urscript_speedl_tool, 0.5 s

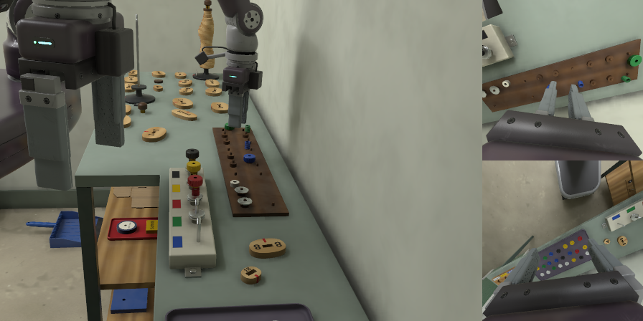R -136 178 423, 0 100 0, 20 0 98, 94. L 10 347 1056, -1 100 -2, 32 2 95, 26. Base. Camera 442, 2 39 92, 100 -5 0

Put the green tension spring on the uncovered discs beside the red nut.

speedl(in_tool([0.000, 0.001, 0.000, 0.00, 0.00, 0.00]), a=5) # right
rq_move(0) # right
speedl(in_tool([0.038, 0.223, 0.052, -0.01, 0.00, 0.29]), a=5) # left
rq_move(185) # left
set_base([0.000, 0.000, 0.000])
